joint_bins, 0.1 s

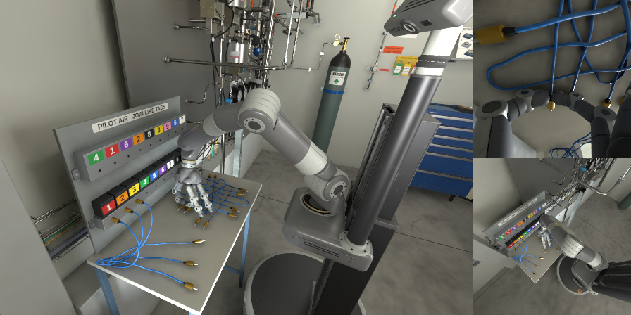R joints -46 44 -51 102 -101 -78 2, 584 161 738, -7 29 -95, -98 16 12, 3, tips 0 -17 159, 30 124 158, 0 10 161, -30 124 158. Torso joints 561. Camera 97 750 1353, 36 -82 -45, -90 -43 6

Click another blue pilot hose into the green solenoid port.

127 127 127 129 127 128 129 0 128 131 126 128 125 130 128 123 125 128 125 130 128
